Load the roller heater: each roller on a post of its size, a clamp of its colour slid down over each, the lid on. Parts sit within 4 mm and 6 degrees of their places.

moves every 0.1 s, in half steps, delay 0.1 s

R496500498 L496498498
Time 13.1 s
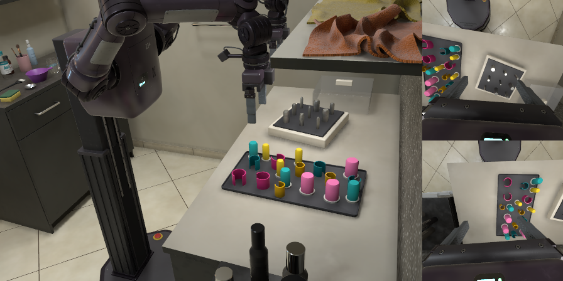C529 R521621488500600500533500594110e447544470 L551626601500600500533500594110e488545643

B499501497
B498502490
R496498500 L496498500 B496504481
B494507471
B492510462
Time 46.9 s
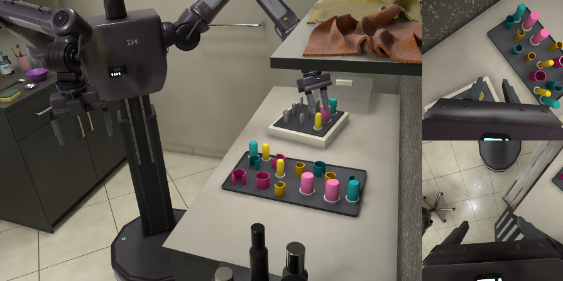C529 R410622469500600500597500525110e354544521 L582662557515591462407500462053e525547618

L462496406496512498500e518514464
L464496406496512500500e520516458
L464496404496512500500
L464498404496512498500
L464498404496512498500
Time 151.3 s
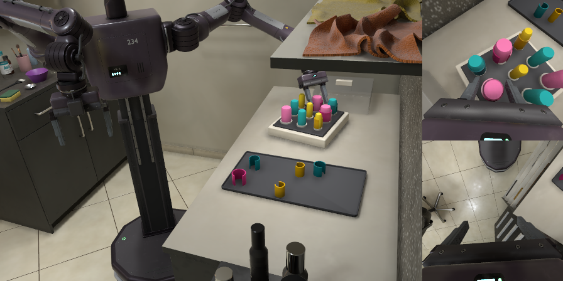C529 R410621469500600500597500525110e354544521 L596677615517583446404500471058e514583662

L492408488500500500487e480466508
L476430456e482478508
L462462426502500502500
L454484408504500502500
L452496402504500502500
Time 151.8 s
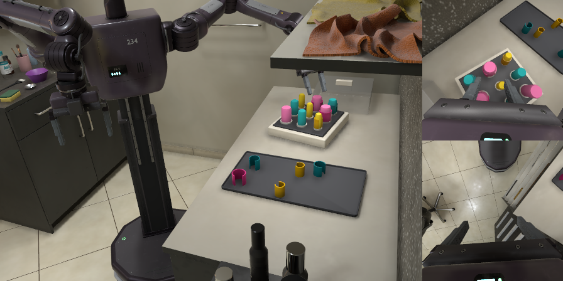C529 R409621469500600500597500525110e354544521 L589662601516584448404500471045e510576664

L452500404504500502500
L452498404504500502500e524512484
L452496404504500500500e528516482
L450498406504500500500e534514474
L450500406504500502500e540512468
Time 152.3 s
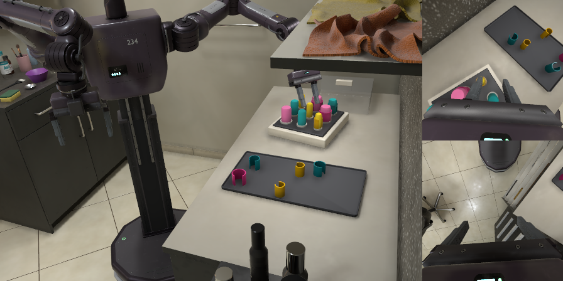C529 R410621469500600500597500525110e354544521 L576662573515586452404500470045e516579660

L452498404504500502500e546514460
L452498404504500502500e550518452
L452498406504500502500
L452498404
L452498404504500500500
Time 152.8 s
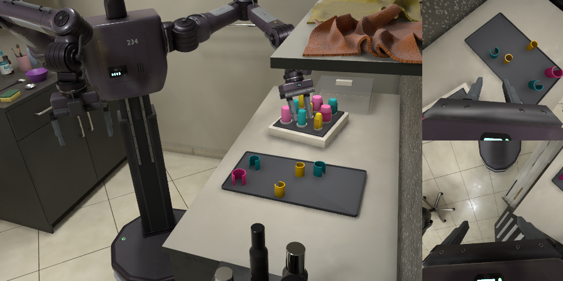C529 R410621469500600500597500525110e354544521 L563662546514588455405500470045e529583646

L452498404504502500500
L452498406504502502500
L452498406504500502500
L452498404504498500500
L452498406504500500500
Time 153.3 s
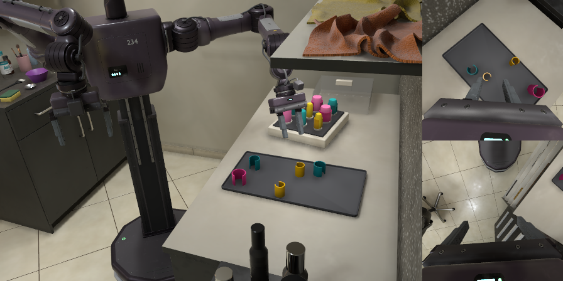C529 R410621469500600500597500525110e354544521 L551663519513590459404500470045e541592621

L452500406504500502500
L454516410504500502500
L456534418504500500500e496528396
L468562444
L482582468
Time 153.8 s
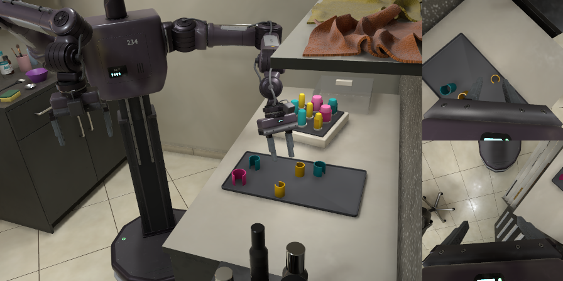C529 R409622468500600500597500525110e354544521 L540671496511592463404500470045e542601595

L492578490500500500500
L498556502
L500528504
hold
hold
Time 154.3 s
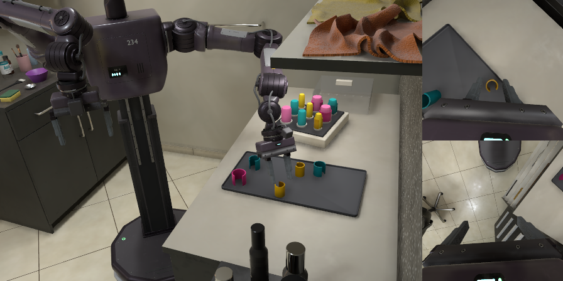C529 R410621469500600500597500525110e354544521 L539684494511592463404500470045e541605592

hold
L498518502
L498540502
L498548502
L500542502
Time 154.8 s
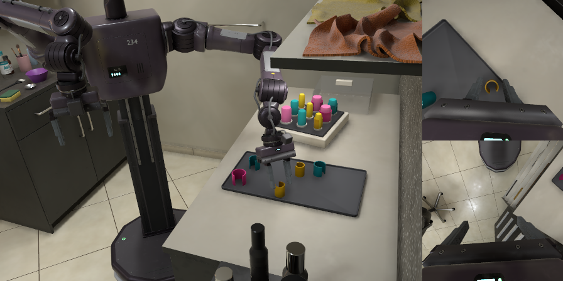C529 R410621469500600500597500525110e354544521 L539692494511592463404500470045e540608592

L498524502
L496506502
hold
L498498502500500500484
hold
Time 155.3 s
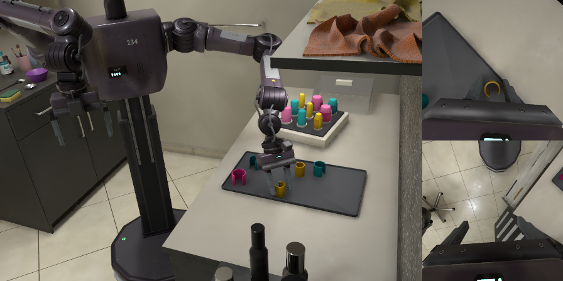C529 R409621469500600500597500525110e354544521 L539695494511592463405500470045e540609591

L498498502
hold
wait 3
L498498502500500500497
L498498502500500500497
L498496502500500500497
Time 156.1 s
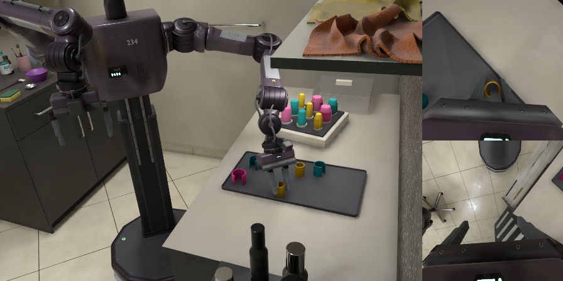C529 R410621469500600500597500525110e354544521 L539695494511592463405500470032e540609591

L498496502500500500497
L496494500
L496476500
L498452502
L500422502
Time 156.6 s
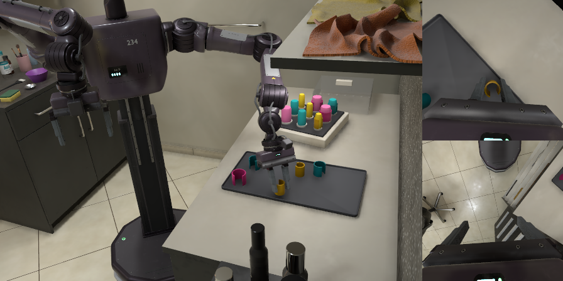C529 R410621469500600500597500525110e354544521 L539690494511592463404500470032e540607592

L500400506
L504396520
L514404538500500498500
L524428562
L534456584
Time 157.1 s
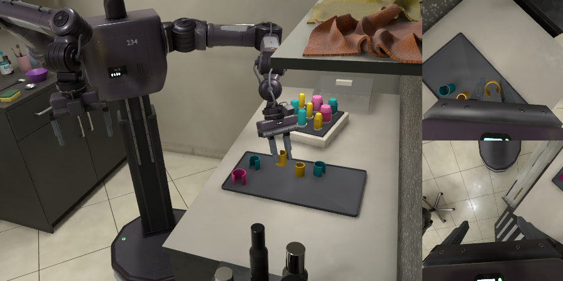C529 R409621469500600500597500525110e354544521 L542665502512592463405500470032e542599602

L538480598
L540492600
L540498600
L540500600
L540498600e470472584
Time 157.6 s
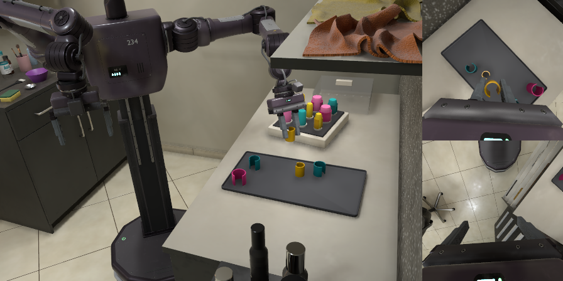C529 R410621469500600500597500525110e354544521 L554663530512592463405500470032e538589629

L538498600e464476580
L540498600e462476568
L542498602e460478562
L540498600
L540500600
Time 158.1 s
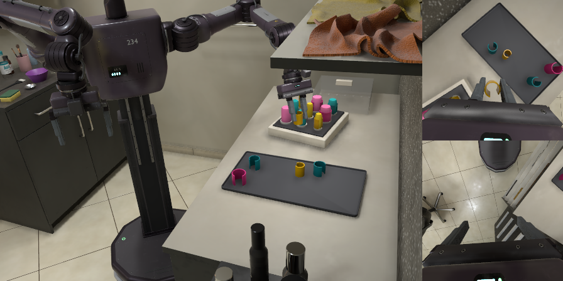C529 R410621469500600500597500525110e354544521 L566663557512592463404500470032e527582649

L540498600
L540498600
L540498600e466486530
L540500602e470492526
L540498598e478492516
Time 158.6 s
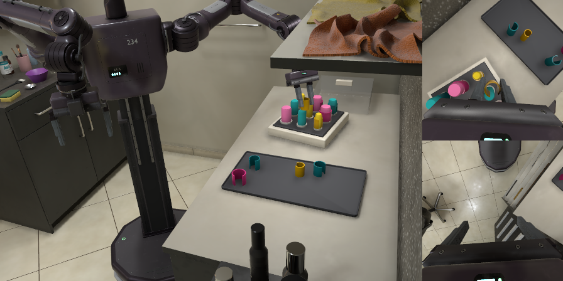C529 R409621469500600500597500525110e354544521 L578663585512592463404500470032e516577660

L538498592e486490508
L528504574
L518508548
L508506524
hold
